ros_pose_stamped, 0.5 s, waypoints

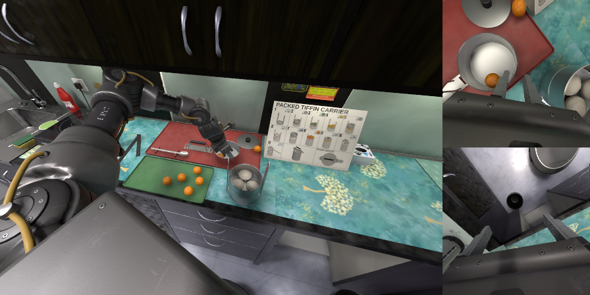R 355 -524 326, 0 0 -100, 0 100 0, 110. L 593 302 97, 37 -23 -90, -53 -85 0, 30. Base. Head 33 44. Camera 119 44 658, 61 39 -69, 54 -84 0
right_pose: {position: {x: 0.3550, y: -0.5239, z: 0.3264}, orientation: {x: 0.000, y: -1.000, z: 0.000, w: 0.000}}
right_gripper: {position: 0.1100}
left_pose: {position: {x: 0.5925, y: 0.3016, z: 0.0967}, orientation: {x: 0.937, y: -0.269, z: 0.215, w: 0.062}}
left_gripper: {position: 0.0297}
base: {forward: 0.0000, left: 0.0000, turn_left: 0.000}
head: {pan: 0.570, tilt: 0.768}

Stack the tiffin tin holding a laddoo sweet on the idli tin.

right_pose: {position: {x: 0.3550, y: -0.5236, z: 0.3266}, orientation: {x: 0.000, y: -1.000, z: 0.000, w: 0.000}}
left_pose: {position: {x: 0.6146, y: 0.2882, z: 0.0436}, orientation: {x: 0.937, y: -0.268, z: 0.215, w: 0.063}}
